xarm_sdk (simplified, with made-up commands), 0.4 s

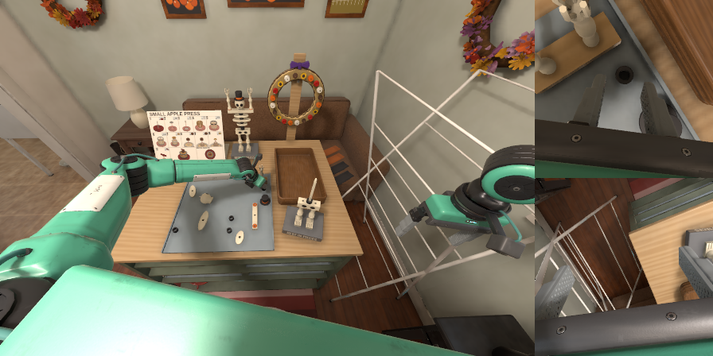R 389 -324 345, 0 0 -100, 0 100 0, 110. L 706 156 65, 41 -23 -88, -50 -87 -1, 37. Base. Head 11 47. Camera 134 14 747, 67 13 -73, 19 -98 0
right.set_servo_cartesian([388.7, -323.9, 344.8, 179.9, -0.1, -179.9])
right.set_gripper_position(850)
left.set_servo_cartesian([705.8, 156.4, 65.1, -179.6, -27.9, -29.9])
left.set_gripper_position(289)
base.move(0.0, 0.0, 0.0)
head.move(10.8, 47.0)

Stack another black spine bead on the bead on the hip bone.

right.set_servo_cartesian([388.8, -324.1, 344.7, 179.9, -0.1, -180.0])
left.set_servo_cartesian([721.6, 144.7, 37.7, -179.7, -28.0, -30.2])
left.set_gripper_position(258)
head.move(10.7, 47.0)
